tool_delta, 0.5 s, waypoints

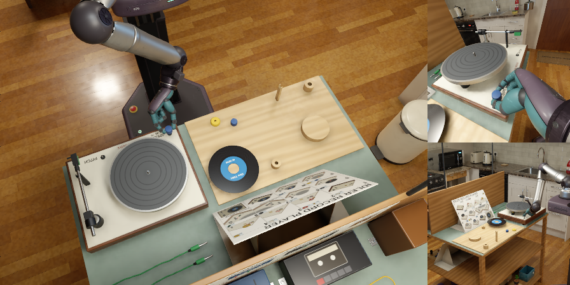R -161 1065 552, 32 73 -61, -89 0 -46, 10, tips 15 30 124, 16 64 125, 7 45 62, -10 42 56, -22 42 51. Base. Camera 1161, 0 91 42, 100 0 0

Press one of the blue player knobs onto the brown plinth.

R495500505500500500490t501514496i502487496m500500500r500501499l500500500 B500500500
